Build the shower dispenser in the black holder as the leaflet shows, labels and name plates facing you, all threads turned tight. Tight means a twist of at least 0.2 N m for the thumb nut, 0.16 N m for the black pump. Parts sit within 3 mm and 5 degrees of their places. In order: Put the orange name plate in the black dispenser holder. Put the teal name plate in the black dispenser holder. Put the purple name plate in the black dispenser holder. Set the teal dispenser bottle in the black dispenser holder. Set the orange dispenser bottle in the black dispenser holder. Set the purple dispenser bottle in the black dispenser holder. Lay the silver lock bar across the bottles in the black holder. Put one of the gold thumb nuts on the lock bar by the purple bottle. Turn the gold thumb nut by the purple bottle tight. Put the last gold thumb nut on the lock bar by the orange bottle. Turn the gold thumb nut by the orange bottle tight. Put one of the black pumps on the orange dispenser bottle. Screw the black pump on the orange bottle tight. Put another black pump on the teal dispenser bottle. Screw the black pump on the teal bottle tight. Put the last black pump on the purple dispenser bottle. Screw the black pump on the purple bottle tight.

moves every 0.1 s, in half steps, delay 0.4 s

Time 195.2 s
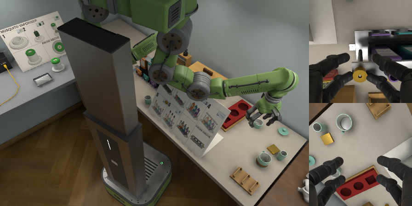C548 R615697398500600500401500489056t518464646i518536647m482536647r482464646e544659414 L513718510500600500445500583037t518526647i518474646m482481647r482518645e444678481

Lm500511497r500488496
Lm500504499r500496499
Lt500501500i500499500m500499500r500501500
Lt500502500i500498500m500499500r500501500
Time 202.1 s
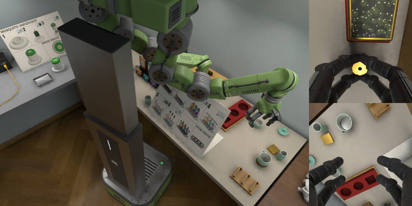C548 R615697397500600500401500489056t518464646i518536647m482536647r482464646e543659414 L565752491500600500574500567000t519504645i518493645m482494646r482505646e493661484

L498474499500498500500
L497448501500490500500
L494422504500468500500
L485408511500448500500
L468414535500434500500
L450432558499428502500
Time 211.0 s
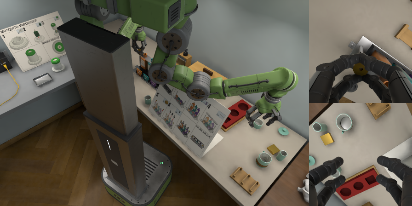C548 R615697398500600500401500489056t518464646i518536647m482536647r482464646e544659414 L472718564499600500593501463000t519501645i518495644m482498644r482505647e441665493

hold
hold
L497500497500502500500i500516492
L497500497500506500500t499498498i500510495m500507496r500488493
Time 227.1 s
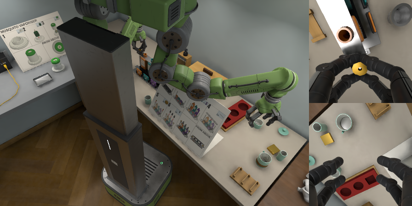C548 R615697398500600500401500489056t518464646i518536647m482536647r482464646e544659414 L472718564500600500402500480000t519504645i518493646m482494646r482505646e442678496

L497498497500606500500
L497498497500606500500
L497498497500604500500
L497498497500604500500m500517491
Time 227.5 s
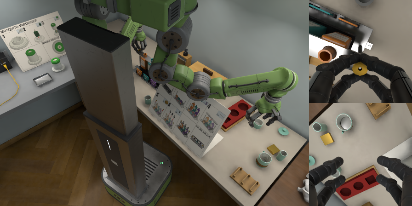C548 R615697398500600500401500489056t518464646i518536647m482536647r482464646e544659414 L472718564500600500416500555000t519504645i518494646m482494646r482505646e442676495

L497498497500604500500
L497496497500604500500
L496496499500604500500
L496498499500606500500
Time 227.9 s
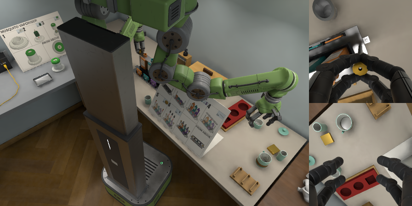C548 R615697398500600500401500489056t518464646i518536647m482536647r482464646e544659414 L472718564500600500479500598000t519505645i518494646m482495645r482504646e442674495

L496498499500606500500
L496498499501606498500
L498498499501604498500
L498498499500604500500
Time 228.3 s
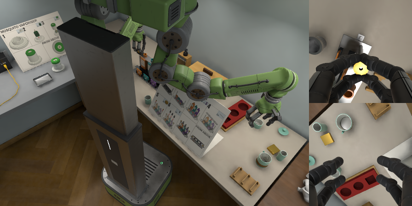C548 R615697398500600500401500489056t518464646i518536647m482536647r482464646e544659414 L472718563500600499554501584000t519505645i518494646m482497644r482505646e442671494

L499496497500604500500r500481490
L499496497500606500500
L499498497501606498500i500516492
L497498497501606498500t499492496
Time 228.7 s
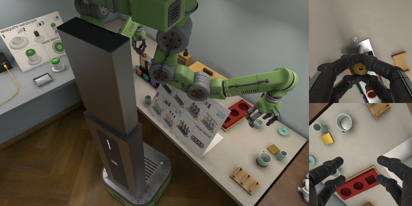C548 R615697398500600500401500489056t518464646i518536647m482536647r482464646e544659414 L472718563500600500598500522000t519502644i518496645m482498644r482504646e441668494

L497498497500598500500
L497498497500560500500i500517491m500515493
L497498497500522500500t499492496r500481489
hold
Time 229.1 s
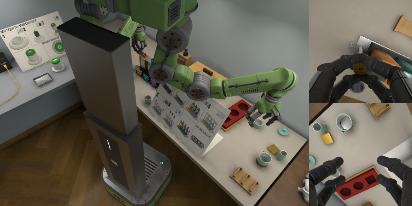C548 R615697398500600500401500489056t518464646i518536647m482536647r482464646e544659414 L472718564500600500585500447000t519502644i518496645m482498644r482504646e441665493

Lt499491496m500515492
Lt499492496
L497498497500502500500t499497498i500510494m500508495r500489494
L497498497500506500500t499509501i500496499m500495500r500504499
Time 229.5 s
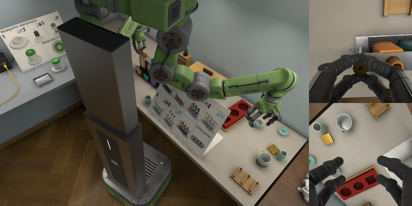C548 R615697398500600500401500489056t518464646i518536647m482536647r482464646e544659414 L472718564500600500559500420000t519502644i518496646m482497645r482504646e441664493

L497498497498506499500t499516502i500486501m500485502r500514501
L497496497498504499500t499518502i500484501m500483502r500516501
L496496499500500500500t499515502i500484502m500483502r500516502
L498500499500494500500t500505501i500491501m500492501r500507501
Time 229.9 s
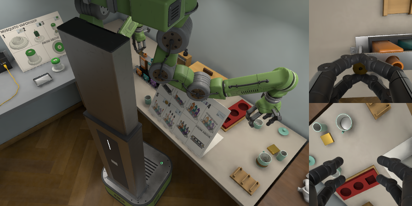C548 R615697398500600500401500489056t518464646i518536647m482536647r482464646e544659414 L472718564500600500558500419000t519502644i518496645m482497645r482504646e441664493

L497500501500488500500t500499500i500498500m500498500r500502500
L497500501500478500500i500502500m500502500r500499500
L497500501500460500500m500502500
L498500499500440500500
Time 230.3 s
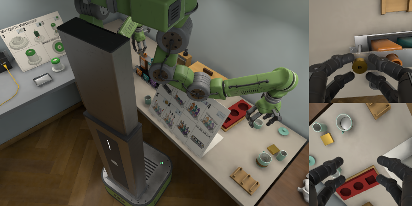C548 R615697397500600500401500489056t518464646i518536647m482536647r482464646e544659414 L472718563500600500556500417025t518521647i518480646m482480646r482519647e441663493

L496500499502416501500
L496498499502398501500
L498498499500390500500
L498500499500390500500
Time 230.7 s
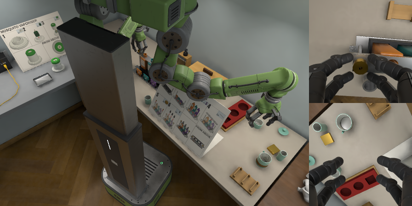C548 R615697398500600500401500489056t518464646i518536647m482536647r482464646e544659414 L472718563500600499574500432023t518519646i518480647m482481647r482519647e441664494

L498500499500390500500
L499500497500388500500
L498498499500388500500
L498500499500388500500
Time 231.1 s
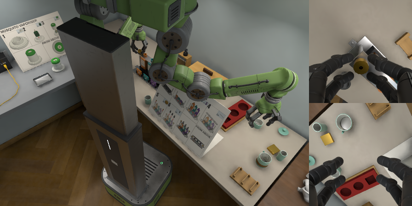C548 R615697397500600500401500489056t518464646i518536647m482536647r482464646e544659414 L472718563500600500600500501022t518519646i518481647m482481647r482519647e441667494

L498500499500390500500
L498500499500388500500
L498498499500388500500
L496498499500390500500
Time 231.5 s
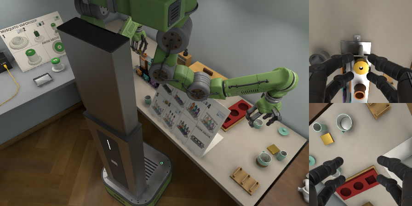C548 R615697398500600500401500489056t518464646i518536647m482536647r482464646e544659414 L472718563500600500567500574022t518519646i518481647m482481647r482519647e441670494

L498498499500390500500
L498500499500388500500
L498500499500390500500
L498500499500388500500
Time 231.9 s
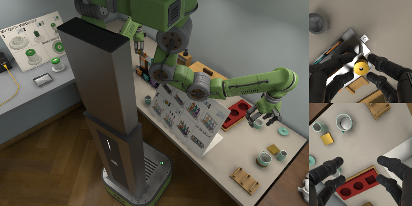C548 R615697398500600500401500489056t518464646i518536647m482536647r482464646e544659414 L472718563500600500491500600022t518519646i518481647m482481647r482519647e442673495

L497498501500388500500
L498500499498390499500
L496500499498390499500
L498500499500388500500
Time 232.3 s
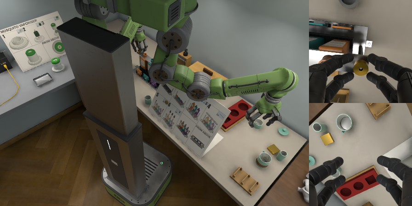C548 R615697398500600500401500489056t518464646i518536647m482536647r482464646e544659414 L472718563500600500421500561022t518519646i518481647m482481647r482519647e442675495

L498498499500388500500
L498498499500390500500
L496500500500390500500
L498500499500388500500
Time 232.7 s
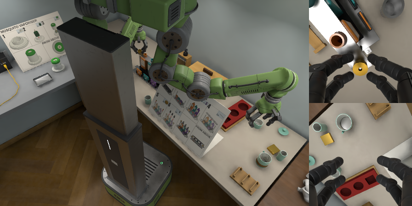C548 R615697398500600500401500489056t518464646i518536647m482536647r482464646e544659414 L472718563500600500401500483022t518519646i518481647m482481647r482519647e442677496

L498498499500388500500
L498500499500390500500
L498500499500390500500
L496500499500396500500
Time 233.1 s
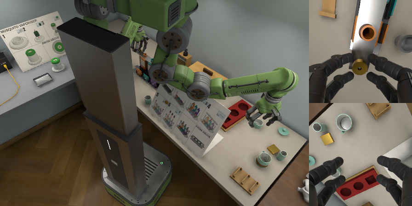C548 R615697397500600500401500489056t518464646i518536647m482536647r482464646e544659414 L472718563500600500446500416022t518519646i518481647m482481647r482519647e442679496

L496498499500434500500
hold
hold
hold
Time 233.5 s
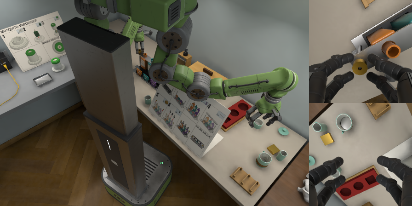C548 R615697398500600500401500489056t518464646i518536647m482536647r482464646e544659414 L472718563500600500524500403022t518519646i518481647m482481647r482519647e443680497

L498500499500496500500t500496500i500505500m500505500r500495500
L498500499500492500500
L498498499500490500500t500496500i500505500m500505500r500495500
L498498499500492500500t500496500i500505500m500505500r500495500
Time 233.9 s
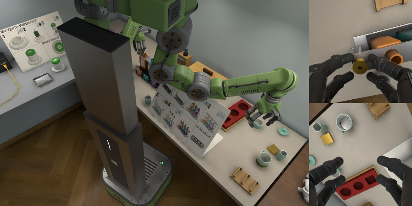C548 R615697398500600500401500489056t518464646i518536647m482536647r482464646e544659414 L472718563500600500543500410022t518519646i518481647m482481647r482519647e443681497

L498498499500494500500t500496500i500505500m500505500r500495500
L498500499500494500500t500496500i500505500m500505500r500495500
L498500499500498500500t500496500i500505500m500505500r500494500
L498500499501504498500t500496500i500506500m500505500r500494500
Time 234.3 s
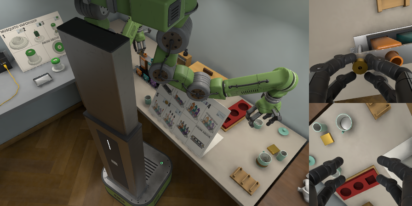C548 R615697398500600500401500489056t518464646i518536647m482536647r482464646e544659414 L472718563500600499548500412013t518515646i518486647m482486647r482514647e443681497

L496500499501506498500t500496501i500506500m500505500r500495500
L496498499500508500500t500499500i500503499m500502499r500498499
L498500499500512500500t500495497i500509495m500509495r500492495
L499500497500518500500t500492495i500514492m500513493r500487493
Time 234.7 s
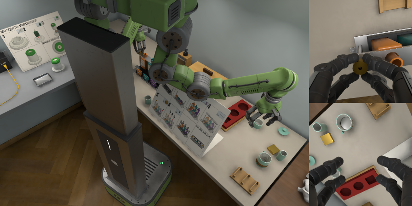C548 R615697398500600500401500489056t518464646i518536647m482536647r482464646e544659414 L472718563500600499550500413004t518510646i518490647m482491647r482508647e443681497

L496498499500532500500t500492496i500514493m500514493r500486493
L496498499500548500500t500492496i500514493m500514493r500486493
L497498497500572500500t500491496i500516492m500516492r500484492
L497498497500594500500t500490495i500517491m500518491r500482491
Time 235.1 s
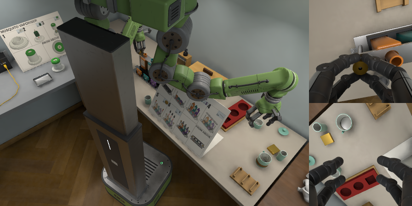C548 R615697398500600500401500489056t518464646i518536647m482536647r482464646e544659414 L472718563500600500543500410000t519508646i518493646m482493646r482506646e443681497

L497498497501604498500t499489495i500518490m500519490r500481490
L496498499501606498500i500519490
L498498499500604500500
L498496499500606500500
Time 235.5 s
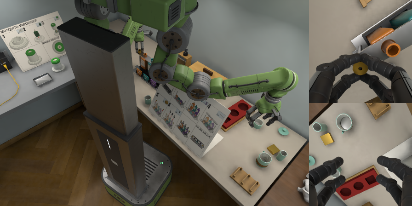C548 R615697398500600500401500489056t518464646i518536647m482536647r482464646e544659414 L472718563500600500501500400000t519506645i518494646m482494646r482505646e443680497

L499496497500606500500
L499498497500606500500
L497498497500604500500t500490495
L497496497500604500500
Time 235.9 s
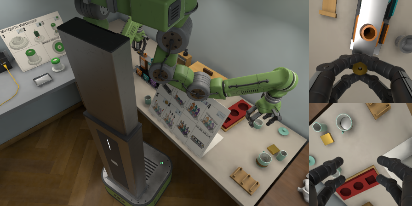C548 R615697398500600500401500489056t518464646i518536647m482536647r482464646e544659414 L472718564500600500431500428000t519505645i518494646m482494646r482505646e442679496

L499498497500604500500
L497498497500606500500
L497496497500606500500
L497498497500604500500
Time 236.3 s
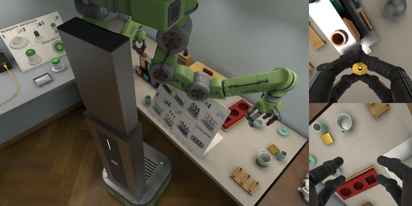C548 R615697398500600500401500489056t518464646i518536647m482536647r482464646e544659414 L472718564500600500400500498000t519505645i518494646m482494646r482505646e442678496

L497498497500604500500
L497498497500606500500
L497496497500604500500
L497496497498604499500
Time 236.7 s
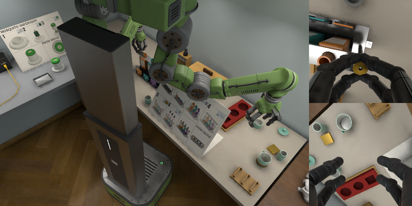C548 R615697398500600500401500489056t518464646i518536647m482536647r482464646e544659414 L472718564500600500428500569000t519505645i518494646m482494646r482505646e442676495

L496498499498604499500
L496498499501606498500
L496496499501604498500
L496496499500604500500
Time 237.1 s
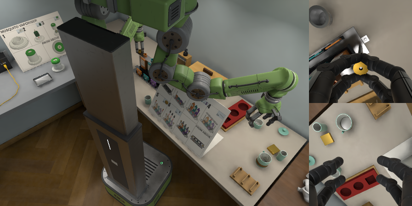C548 R615697398500600500401500489056t518464646i518536647m482536647r482464646e544659414 L472718563500600500497500600000t519505645i518495646m482494646r482505646e442673495

L496498499500604500500
L496498499501606498500
L497496497501606498500
L497496497500606500500
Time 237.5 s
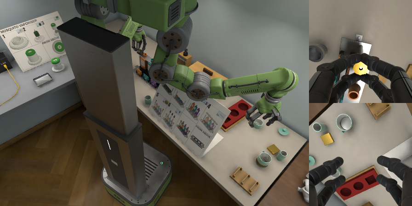C548 R615697398500600500401500489056t518464646i518536647m482536647r482464646e544659414 L472718563500600499568501574000t519505645i518495646m482494646r482505646e441671494

L498498499500606500500
L499496497501604498500
L497496497501604498500
L497498497500598500500
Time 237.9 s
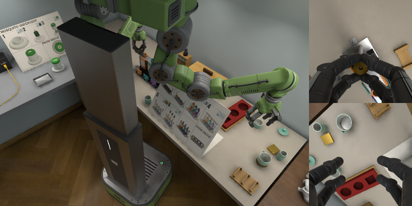C548 R615697398500600500401500489056t518464646i518536647m482536647r482464646e544659414 L472718563500600499600500504000t519505645i518495646m482494646r482505646e441668494

L497498497500562500500
L497496497500522500500
hold
hold
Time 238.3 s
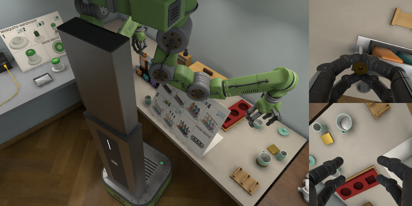C548 R615697398500600500401500489056t518464646i518536647m482536647r482464646e544659414 L472718564500600500574500433000t519505645i518494646m482494646r482505646e441665493

L497498497500502500500i500518491
L497498497500506500500t499495497i500511494m500511494r500489494
L497496497500506500500t499506500i500497499m500497499r500503499
L497498497500504500500t499513502i500488501m500488501r500513501
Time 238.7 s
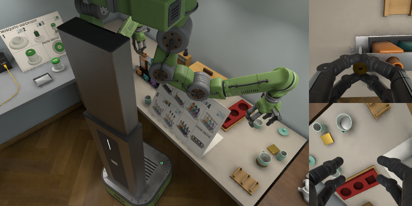C548 R615697398500600500401500489056t518464646i518536647m482536647r482464646e544659414 L472718564500600500561500421000t519505645i518494646m482494646r482505646e441664493

L497498497500500500500i500486501m500487501r500513501
L496498499500494500500t500509501i500486501m500488501r500511501
L497498501500488500500i500493500m500495500
L497500501500478500500t500501500i500499500
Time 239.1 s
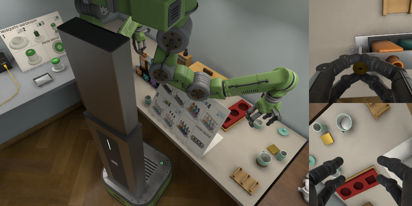C548 R615697398500600500401500489056t518464646i518536647m482536647r482464646e544659414 L472718563500600500557500418000t519508645i518493645m482493645r482507645e441664493

L498500499500460500500
L498500499501440498500
L498498499501416498500
L498498499500398500500
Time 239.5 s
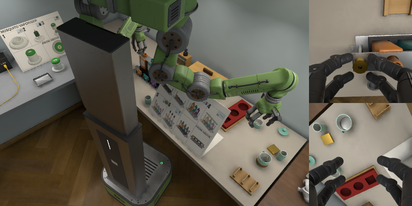C548 R615697397500600500401500489056t518464646i518536647m482536647r482464646e544659414 L472718563499600500562500422024t518519646i518479646m482481646r482519646e441664493

L498498499500392500500
L498500499500390500500
L498500499500388500500
L498500499500388500500
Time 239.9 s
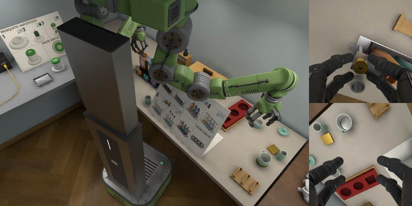C548 R615697398500600500401500489056t518464646i518536647m482536647r482464646e544659414 L472718563500600500593500462022t518519647i518481646m482481646r482519646e441666493

L498500499500390500500
L496500499500390500500
L498498499500390500500
L498498499500390500500
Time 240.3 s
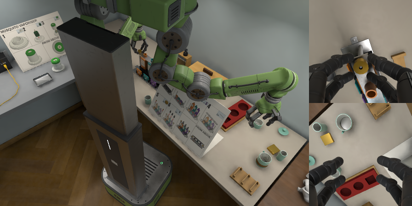C548 R615697398500600500401500489056t518464646i518536647m482536647r482464646e544659414 L472718563500600500591500543022t518519647i518481646m482481646r482519646e441669494

L498500499500388500500
L496500499499388502500
L498500499498390499500
L498500499500390500500
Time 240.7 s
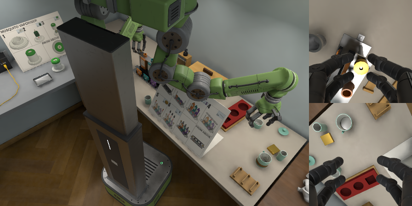C548 R615697397500600500401500489056t518464646i518536647m482536647r482464646e544659414 L472718563500600500531500595022t518519647i518481646m482481646r482519646e441672494

L498500499500390500500
L498498499500388500500
L498498499500388500500
L497498501500388500500
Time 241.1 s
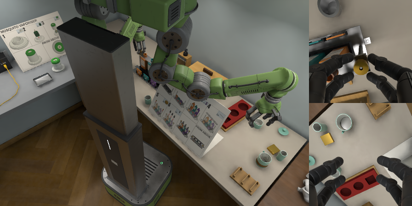C548 R615697398500600500401500489056t518464646i518536647m482536647r482464646e544659414 L472718563500600500451500587022t518519647i518481646m482481646r482519646e442674495

L498500499500390500500
L496500499500390500500
L498500499500390500500
L498500499500388500500
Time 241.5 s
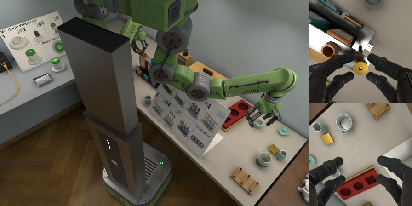C548 R615697398500600500401500489056t518464646i518536647m482536647r482464646e544659414 L472718563500600500403500522022t518519647i518481646m482481646r482519646e442676496

L498498499500390500500
L498498499500390500500
L498500499500390500500
L498500499500390500500
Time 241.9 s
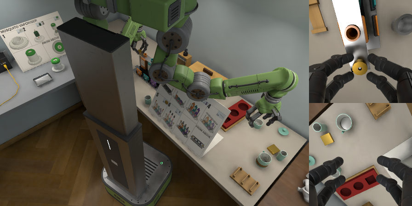C548 R615697398500600500401500489056t518464646i518536647m482536647r482464646e544659414 L472718563499600500417499444022t518519647i518481646m482481646r482519646e442678496

L496500499500388500500
L496498500502396501500
L498498499502434501500
hold
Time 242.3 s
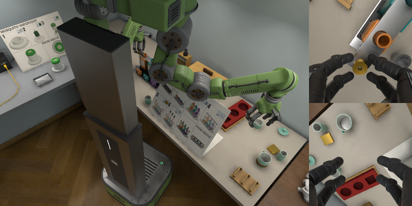C548 R615697398500600500401500489056t518464646i518536647m482536647r482464646e544659414 L472718563500600499484499401022t518519647i518481646m482481646r482519646e443680497

hold
L496500499
L496500499501500498500t500497500i500503500m500502500r500498500
L496500499501496498500t500494500i500505500m500504500r500495500
